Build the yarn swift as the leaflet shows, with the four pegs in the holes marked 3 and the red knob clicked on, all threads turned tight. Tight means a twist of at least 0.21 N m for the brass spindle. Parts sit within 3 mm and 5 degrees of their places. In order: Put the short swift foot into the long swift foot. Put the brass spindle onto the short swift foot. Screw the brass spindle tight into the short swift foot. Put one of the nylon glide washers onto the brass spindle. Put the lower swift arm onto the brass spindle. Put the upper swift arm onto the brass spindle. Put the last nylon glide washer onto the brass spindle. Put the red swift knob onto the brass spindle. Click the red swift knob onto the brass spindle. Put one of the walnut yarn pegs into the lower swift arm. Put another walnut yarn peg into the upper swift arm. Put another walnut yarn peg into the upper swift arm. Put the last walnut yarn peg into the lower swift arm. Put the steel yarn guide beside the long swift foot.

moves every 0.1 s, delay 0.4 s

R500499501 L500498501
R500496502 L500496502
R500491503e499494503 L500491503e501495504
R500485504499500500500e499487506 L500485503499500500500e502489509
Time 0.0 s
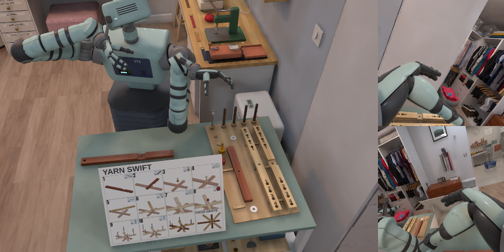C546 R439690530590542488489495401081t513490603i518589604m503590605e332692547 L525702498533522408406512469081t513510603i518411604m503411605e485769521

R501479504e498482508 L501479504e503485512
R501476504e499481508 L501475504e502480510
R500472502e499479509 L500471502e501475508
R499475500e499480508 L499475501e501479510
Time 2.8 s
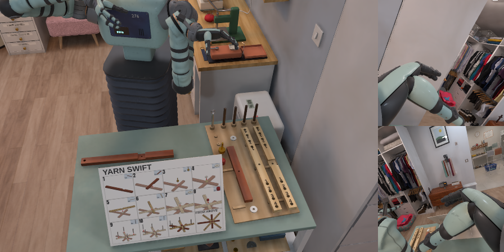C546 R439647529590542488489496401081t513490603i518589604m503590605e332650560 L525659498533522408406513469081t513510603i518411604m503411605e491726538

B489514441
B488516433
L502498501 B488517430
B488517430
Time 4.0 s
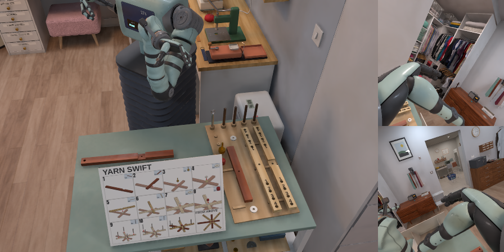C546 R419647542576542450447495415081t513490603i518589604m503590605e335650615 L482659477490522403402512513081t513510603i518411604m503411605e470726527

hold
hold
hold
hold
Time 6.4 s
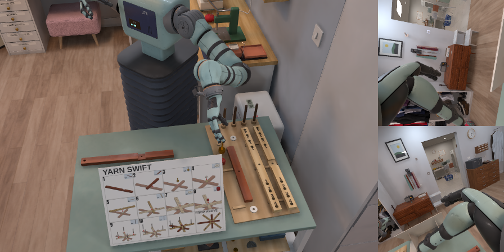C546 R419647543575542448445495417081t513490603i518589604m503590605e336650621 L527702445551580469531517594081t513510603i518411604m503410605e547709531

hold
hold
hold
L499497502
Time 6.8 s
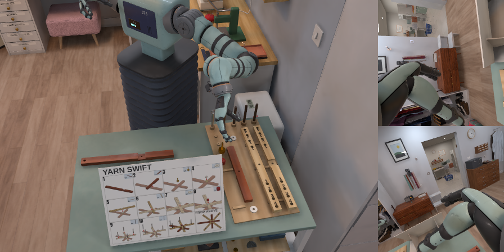C546 R418647543575542448445495417081t513490603i518589604m503590605e336650621 L533701447557578473543500590081t513510603i518411604m503410605e554698533

L499496503
L499496504
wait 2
L500498501
hold
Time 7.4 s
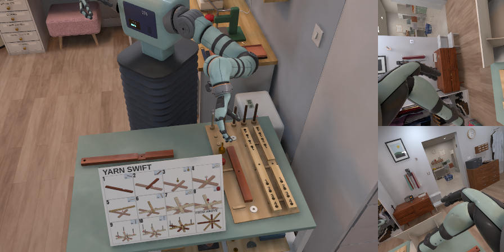C546 R418647543575542448445495417081t513490603i518589604m503590605e336650620 L532701447557578473543500591081t513510603i518411604m503410605e554698533

Li501500500
Lm501500500
Li502500500m502500500
hold
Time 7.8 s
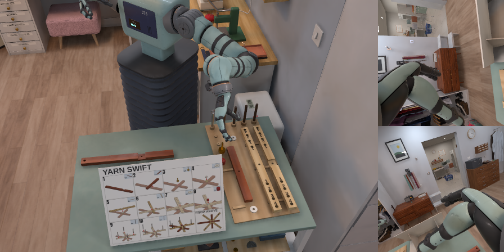C546 R418647543575542448445495417081t513490603i518589604m503590605e336650620 L532701447557578473542500591081t513510603i518411604m503410605e554698533

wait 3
L500497503i500501500
L503493508t500494501i500509501m500506500
L507491513t500489501i500514501m500512500
L513502516500502500500t500489501i500514501m500512500
L518516516501504501500t500488500i500512500m500512500
L521529514502509501500t500488500i500510500m500512500
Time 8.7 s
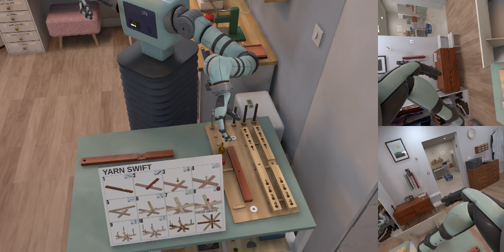C546 R418647543575542448445495417081t513490603i518589604m503590605e336650621 L533700448557578473543500591081t513510603i520412604m505411605e554698533

L522537512503514502500t500490500i500504500m500510500
L521541512504516502500t500495500i500503500m500505500
L518542512504516502500t500499500i500501500m500501500
L513543513503516503500t500493499i500505499m500503499e498527524
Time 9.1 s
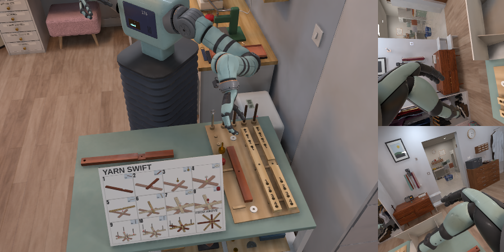C546 R418647543575542448445495417081t513490603i518589604m503590605e336650621 L539704454555579471547500588057t513497605i520429606m505425605e557703539

L509543513503516503500t500499500i500501500m500501500e495525520
L506545510504516502500t500495500i500503500m500503500e493521515
L504546506504517502500t500501500i500498500m500500501e492517509
L503547504504517503500t500501500e491515504
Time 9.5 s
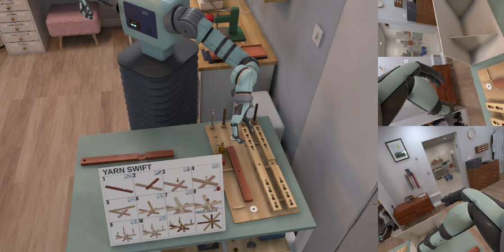C546 R419647543575542448445495417081t513490603i518589604m503590605e336650621 L547723458544582463567497574045t513490605i520433606m505432605e560716552

L502547504504517503500m500499500e489513500
L502547503503517502500e488511495
L501546503503517502500e487508490
L501543503503515502500e487506486
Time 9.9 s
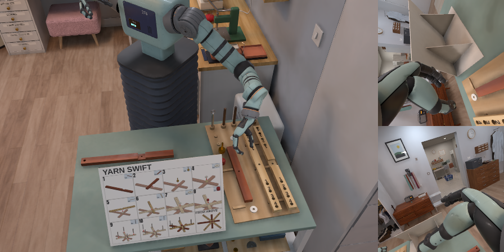C546 R418647543575542448445495417081t513490603i518589604m503590605e336650621 L549744461530586458584497555039t513486604i520435605m505434605e557726559

L501537502503513502500e488502483
L500529501502511501500e490500483
L500519501501508501500e492499487
L500509502
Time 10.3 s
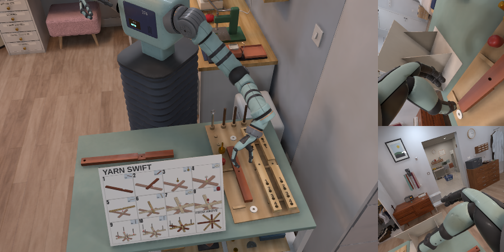C546 R418647543575542448445495417081t513490603i518589604m503590605e336650620 L550766462515589457595499532042t513488604i520433605m505433605e551731557

hold
hold
hold
hold
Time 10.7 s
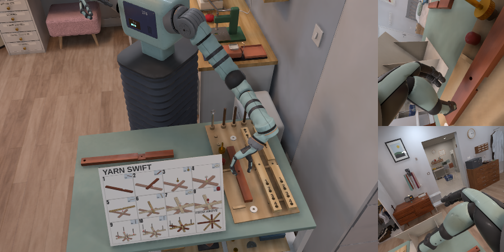C546 R418647543575542448445495417081t513490603i518589604m503590605e336650621 L550778462507590458598501517042t513488604i520433605m505433605e547731550

hold
L500498500
L501498500
hold
hold
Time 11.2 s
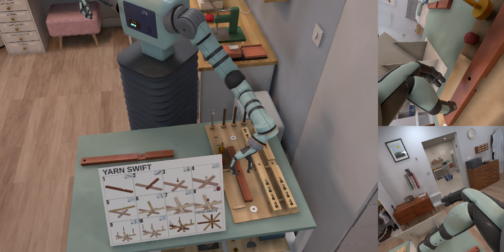C546 R418647543575542448445495417081t513490603i518589604m503590605e336650621 L550778462507590458598501517042t513488604i520433605m505433605e547732550

hold
L500504502501500499500
L500510502
L500513501
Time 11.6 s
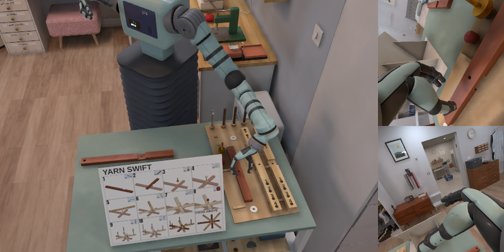C546 R418647543575542448445495417081t513490603i518589604m503590605e336650621 L550778461507590458598501517042t513488604i520433605m505433605e547731549

L500515501
L500514501
L500511501t500497500i500502500m500503500
L500507502t500495500i500505500m500505500
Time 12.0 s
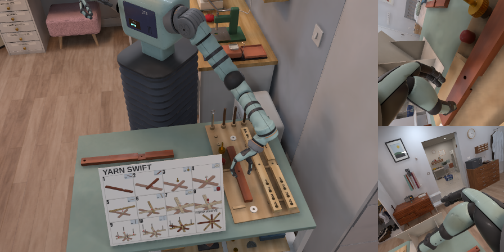C546 R418647543575542448445495417081t513490603i518589604m503590605e336650621 L550782462508591459598500517042t513488604i520433605m505433605e546731549

L500504502t500495500m500505500
L500501501500499500500t500496500i500505500m500505500
Lt500496500i500504500m500505500
Lt500496500i500504500m500505500
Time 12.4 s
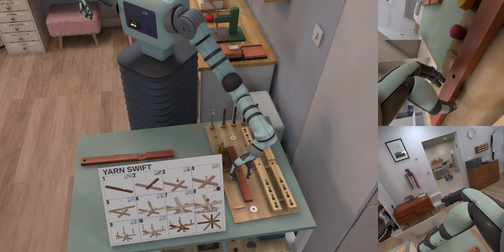C546 R418647543575542448445495417081t513490603i518589604m503590605e336650621 L550788462508591459598500517040t513487604i520434605m505435605e543732546

Lt500501500i500504500m500501500
Lt500496499i500501500m500503499
Lt501485497i499505499m500507498
Lt502475493i499509498m500511496
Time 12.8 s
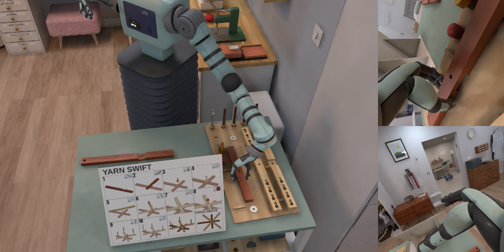C546 R418647543575542448445495417081t513490603i518589604m503590605e336650621 L550789462508591459598500518030t513482605i520440605m505440606e543732546

Lt502474492i499511497m499512496
Lt502474492i499513497m499514495
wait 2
Lt502474491
L500496502
L499494502
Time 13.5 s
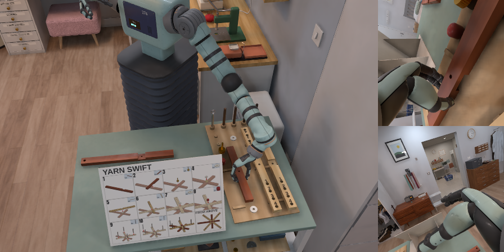C546 R418647543575542448445495417081t513490603i518589604m503590605e336650621 L550789462508591459598500518026t513480604i520441605m505441605e543732546

L499491501
L500487501
L500484502
L500482502
L500482501
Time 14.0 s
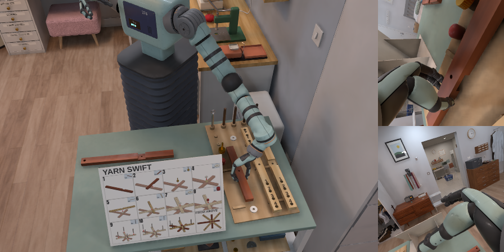C546 R418647543575542448445495417081t513490603i518589604m503590605e336650621 L550788462508591459598500518026t513480605i520441605m505442605e543733547

L500485501
L499491501
hold
hold
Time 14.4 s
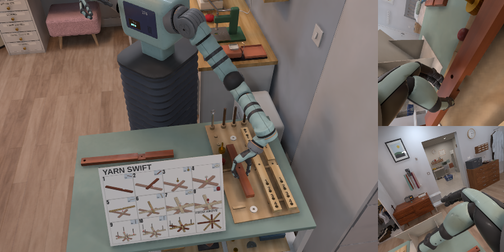C546 R418647543575542448445495417081t513490603i518589604m503590605e336650621 L550782462508591459598499518026t513480605i520441606m505442605e545732548

hold
L500487502
L500474502
L499462503
L498453503
